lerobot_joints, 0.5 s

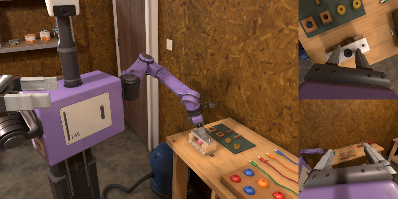R joints 150 97 79 130 126 54 -31, 368 -204 571, 52 85 -7, 86 -52 4, 94. L joints 79 129 79 133 46 67 34, 286 540 86, 27 23 -93, 64 -77 0, 46. Torso joints 812. Base. Camera 841 -365 757, -66 63 -42, 70 72 -2
{"right_j1.pos": 150.5, "right_j2.pos": 97.4, "right_j3.pos": 79.1, "right_j4.pos": 130.1, "right_j5.pos": 126.0, "right_j6.pos": 53.8, "right_j7.pos": -30.9, "right_grip.pos": 100, "left_j1.pos": 78.9, "left_j2.pos": 128.9, "left_j3.pos": 79.4, "left_j4.pos": 133.0, "left_j5.pos": 46.0, "left_j6.pos": 67.3, "left_j7.pos": 34.1, "left_grip.pos": 49, "t1.pos": 811.9, "forward.pos": 0.0, "left.pos": 0.0, "turn_left.pos": 0.0}

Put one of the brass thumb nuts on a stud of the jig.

{"right_j1.pos": 150.4, "right_j2.pos": 97.1, "right_j3.pos": 79.0, "right_j4.pos": 130.0, "right_j5.pos": 126.0, "right_j6.pos": 53.5, "right_j7.pos": -30.8, "right_grip.pos": 100, "left_j1.pos": 79.1, "left_j2.pos": 121.3, "left_j3.pos": 88.2, "left_j4.pos": 122.9, "left_j5.pos": 51.8, "left_j6.pos": 82.8, "left_j7.pos": 36.1, "left_grip.pos": 49, "t1.pos": 811.9, "forward.pos": 0.0, "left.pos": 0.0, "turn_left.pos": 0.0}
